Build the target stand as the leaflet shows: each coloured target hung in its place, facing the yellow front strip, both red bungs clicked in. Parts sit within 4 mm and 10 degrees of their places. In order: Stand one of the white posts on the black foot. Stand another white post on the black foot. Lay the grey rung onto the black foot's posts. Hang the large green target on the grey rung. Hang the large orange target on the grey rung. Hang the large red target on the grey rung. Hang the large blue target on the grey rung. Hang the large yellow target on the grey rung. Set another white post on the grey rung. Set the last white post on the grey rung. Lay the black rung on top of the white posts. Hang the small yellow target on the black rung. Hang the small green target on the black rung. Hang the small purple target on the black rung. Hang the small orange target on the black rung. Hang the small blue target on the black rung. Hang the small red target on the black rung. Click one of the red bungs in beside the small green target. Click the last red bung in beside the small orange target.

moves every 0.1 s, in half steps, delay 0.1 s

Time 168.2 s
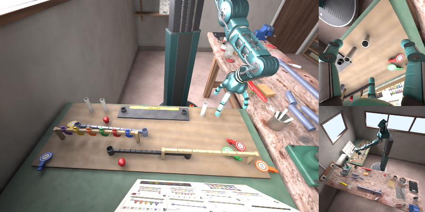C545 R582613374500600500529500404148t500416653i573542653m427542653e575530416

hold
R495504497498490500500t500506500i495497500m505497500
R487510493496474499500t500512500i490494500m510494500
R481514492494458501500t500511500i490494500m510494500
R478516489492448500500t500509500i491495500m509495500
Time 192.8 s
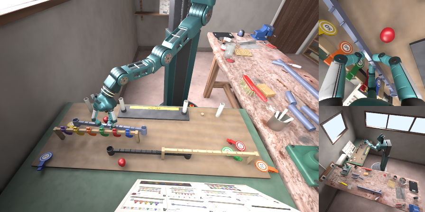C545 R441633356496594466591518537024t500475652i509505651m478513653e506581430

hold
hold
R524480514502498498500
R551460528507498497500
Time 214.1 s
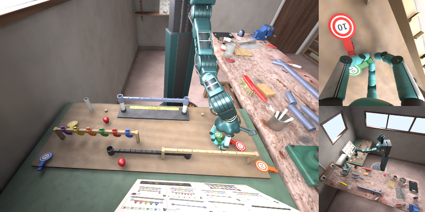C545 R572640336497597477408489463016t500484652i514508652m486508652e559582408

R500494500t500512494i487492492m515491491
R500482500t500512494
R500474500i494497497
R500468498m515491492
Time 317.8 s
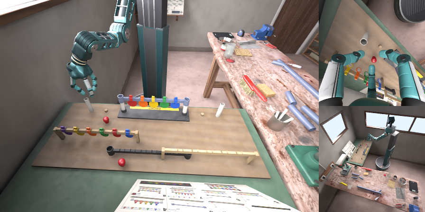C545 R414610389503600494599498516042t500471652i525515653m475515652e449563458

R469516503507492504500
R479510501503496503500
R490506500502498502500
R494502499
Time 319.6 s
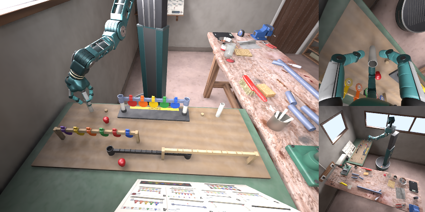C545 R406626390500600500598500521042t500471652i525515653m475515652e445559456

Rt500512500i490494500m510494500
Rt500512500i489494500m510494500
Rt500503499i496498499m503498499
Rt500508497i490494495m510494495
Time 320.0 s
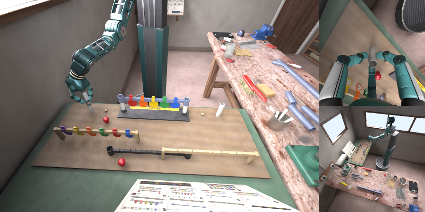C545 R406626390500600500598500521022t500482653i517510653m483510653e445559456

Rt500513493i483490490m516490490
Rt500516492i480489488m519489488
R500498500
R500484500t500514493m518489490
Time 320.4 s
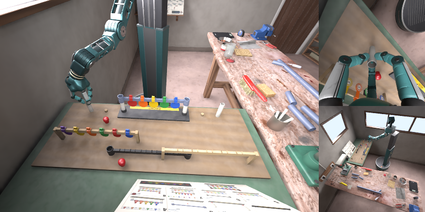C545 R406626390500600500598500521016t500485651i514508652m485508651e445559456

R500466500
R502450498500498500500
R508438500502498502500
R527422498502494502500
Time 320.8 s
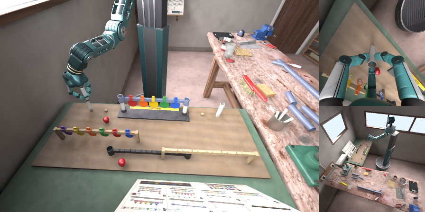C545 R406618390500600500598500521016t500485651i514508652m486508651e445560457

R550412495502490502500
R577414493502486502500
R598424492502484500500
R610444493502482500500
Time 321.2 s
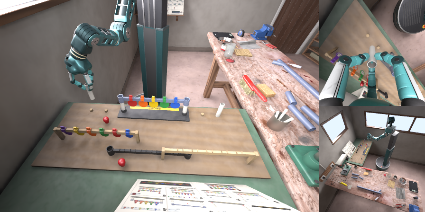C545 R419600389498600500596502529016t500485651i514508652m486508651e451561456

R614460495502482498500
R607476498500484498500
R591486496501486496500
R568496497501490496500
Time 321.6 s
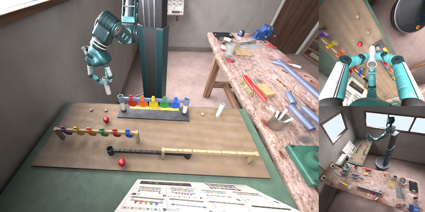C545 R443592388498600500591502541016t500485651i514508652m486508651e462562456

R548498499501494496500
R529500500500496498500
R516500500
R510502500
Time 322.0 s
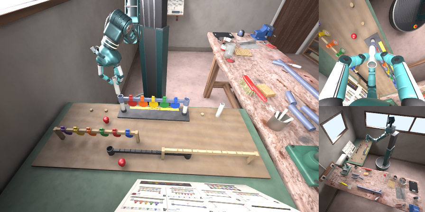C545 R452592388499600500589500545016t500485651i514508652m486508651e467562456

hold
R502500500500498498500
hold
hold
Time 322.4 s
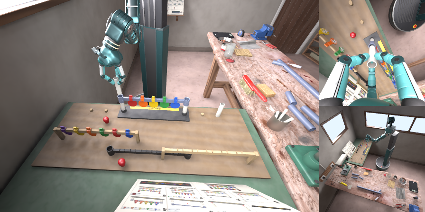C545 R453592388500600500589500546016t500485651i514508652m486508651e467562456

R502508500498500500500
R503518503
R502520502
R500516500
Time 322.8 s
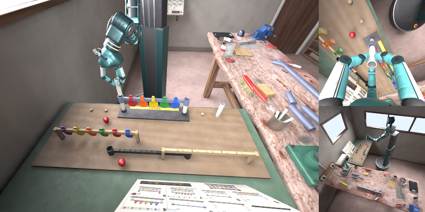C545 R454594389501600500589500546016t500485651i514508652m486508651e467563457

R500516500
R500520500
R500524500
R500524500
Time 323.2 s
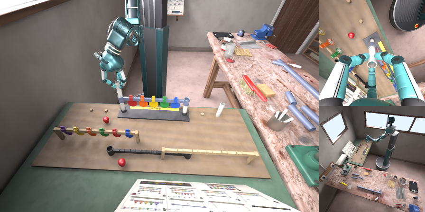C545 R454598388501600499589500546016t500485651i514508652m486508651e467564458

R500516500
hold
hold
R500502500t500507497i491494495m509494495
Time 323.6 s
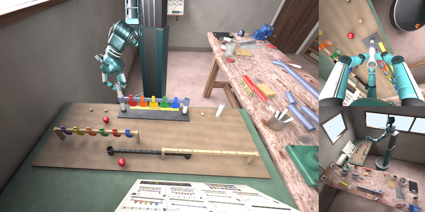C545 R453600388500600499589500546016t500485651i514508651m486508651e467565459

Rt500501500i499500500m501500500
R500500500t500499500i501500500m499500500
R500496500t500498500i501501500m499501500
R500484500t500498500i501501500m499501500
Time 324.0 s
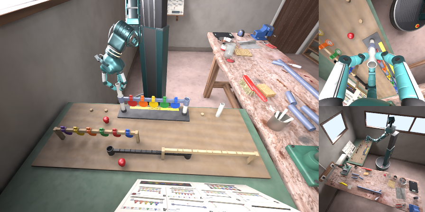C545 R453600388500600499589500546019t500483652i516509652m484509652e467565459

R500470500t500498500i502501500m498501500
R500458500t500491500i507504500m492504500
R500448500t500490500i509505500m492505500
R500438500
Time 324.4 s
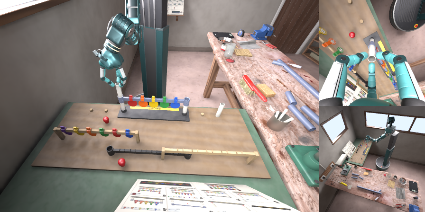C545 R453593388500600499589500546030t500477652i520511652m480512652e467564457

R500438500t500496500
R500460500
R500486500
R500498500
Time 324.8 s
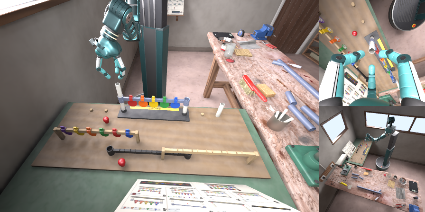C545 R454583388501600499589500546042t500471652i525515652m475514652e467560453

hold
hold
B500500506
B501500517
B503500529
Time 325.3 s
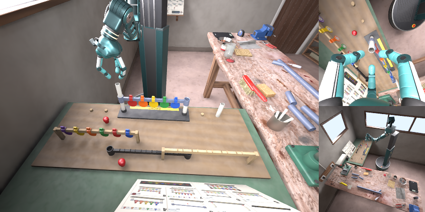C545 R455583388501600499588500547042t500471652i525515652m475514652e468559453

R502500498 B504500540
R502500498 B504500551
R504500499 B504500560
B505500566
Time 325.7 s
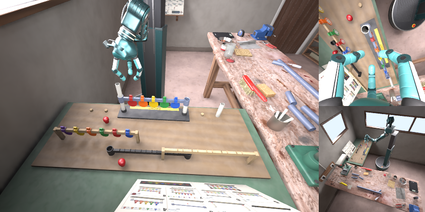C545 R474583385501600500581500558042t500471652i525515652m475514652e476559451

B506500571
B506500576
B506500578
B506501578
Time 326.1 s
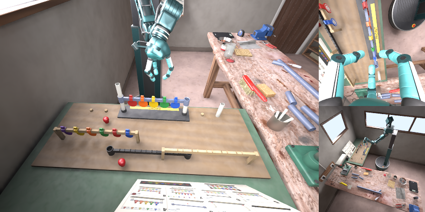C545 R505583386501600500567500575042t500471652i525515652m475514652e493559451

B506501576
B506500572
B505500566
B504500559
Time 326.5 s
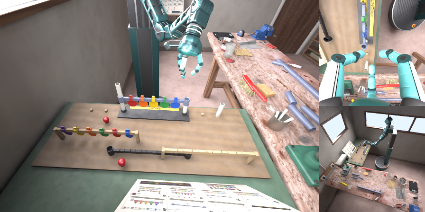C545 R536583394501600500548500587042t500471652i525515652m475514652e510559455

B504500550
B504500540
R498500500 B503500529
B501500517
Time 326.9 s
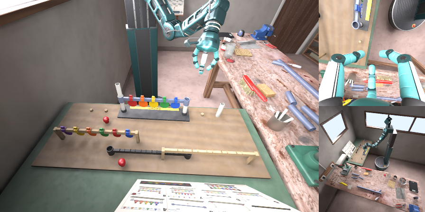C545 R555583403501600500536500593042t500471652i525515652m475514652e521559460

R494500499 B501500504
B506500490
B514500474
R499502494 B523499459
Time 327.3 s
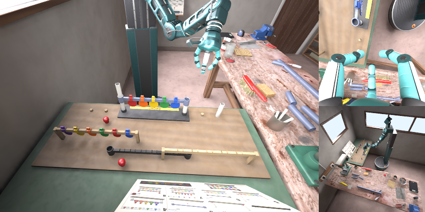C545 R554582402501600499536500593042t500471652i525515652m475514652e522560460

B530499447
R498504489 B535498438
R497500495500502498500 B539498431
B541497429
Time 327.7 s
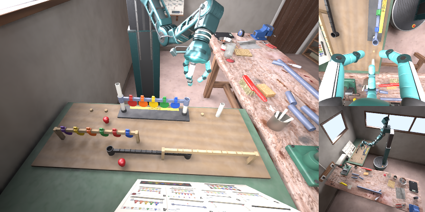C545 R535583375501600500551500586042t500471652i525515652m475514652e514560441

R498500502500500500500 B540498431
B537498435
B532498442
R502498502 B526499452
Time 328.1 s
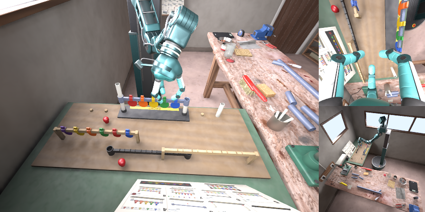C545 R505583349501600500568500574042t500471652i525515652m475514652e498560418

B519499468
B510499483
R505496505
R507496506
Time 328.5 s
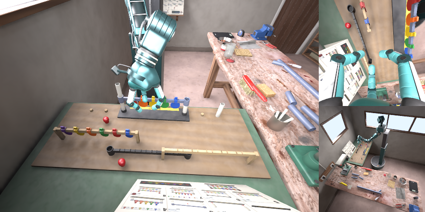C545 R491583340501600500574499568042t500471652i525515652m475514652e488560407

hold
hold
hold
R530512511502490500500 B500500500
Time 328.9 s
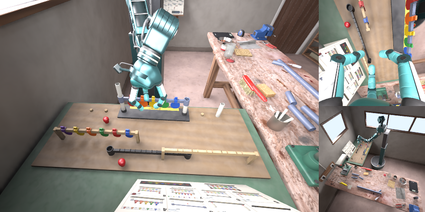C545 R493583341501600499574500568042t500471652i525515652m475514652e488559407

R566522525502480500500
R592530538502472502500
R605534545502468502500
R611536546504468501500
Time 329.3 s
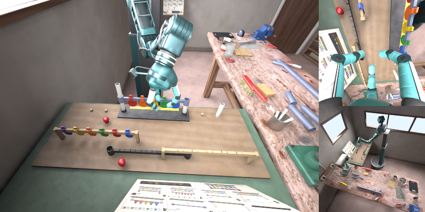C545 R508588347499600501562500579042t500471652i525515652m475514652e493562412

R609538546504466501500
R609538546502464500500
R608538547500466498500
R610536550500466498500
